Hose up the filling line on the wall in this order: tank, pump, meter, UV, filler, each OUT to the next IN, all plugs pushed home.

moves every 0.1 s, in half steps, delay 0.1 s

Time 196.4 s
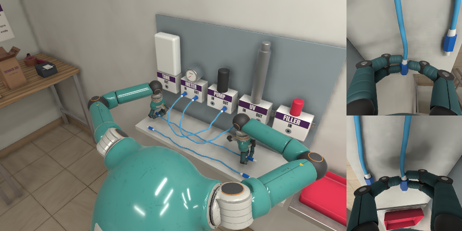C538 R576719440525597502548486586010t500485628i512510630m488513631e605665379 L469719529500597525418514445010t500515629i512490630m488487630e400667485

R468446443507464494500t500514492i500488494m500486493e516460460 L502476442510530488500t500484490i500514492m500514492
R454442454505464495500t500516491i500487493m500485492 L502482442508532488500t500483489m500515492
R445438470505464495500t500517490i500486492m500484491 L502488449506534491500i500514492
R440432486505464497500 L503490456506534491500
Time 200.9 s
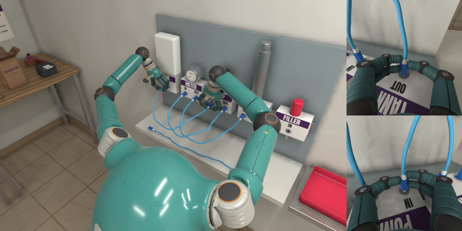C538 R534681492491595531422474557009t500485629i512510630m488513631e575647412 L477683540540592494429535562009t500515629i512490630m488487630e410657489

R518502517504498497500 L511502514
R518502517504498497500 L514502518504502497500
R518502519 L516502517
R519502521 L516502517
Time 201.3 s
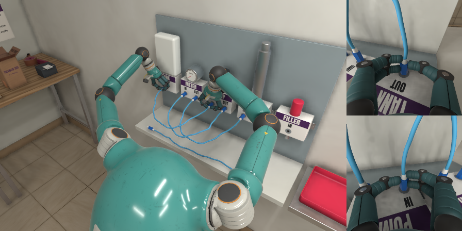C538 R535681493492594532420474554009t500485629i512510630m488513631e575647412 L478683540541591496431534564009t500515629i512490630m488487631e411658490

R519502521
hold
L511502514
hold
hold
